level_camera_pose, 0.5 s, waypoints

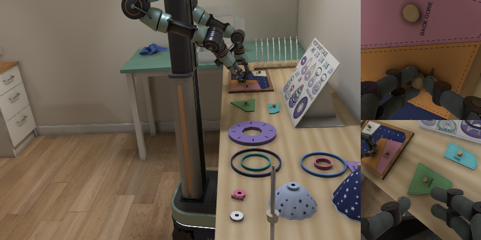R 186 485 1466, 38 76 52, 48 31 -82, 23, tips 0 -21 146, 12 19 147, -12 19 147. L 271 656 1843, 5 100 1, -100 5 -8, 4, tips 0 11 145, 12 -12 147, -12 -8 147. Base. Camera 1469, -4 43 90, 100 10 0
R547621616538576552548531418023t500500500i500500500m500500500 L568664711505600501400505492004t500500500i500500500m500500500 B500500500

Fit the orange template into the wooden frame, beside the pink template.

R547621616538577552548531418023i500501500m500501500 L568664711505600501400505492009t500503500i500497500m500497500
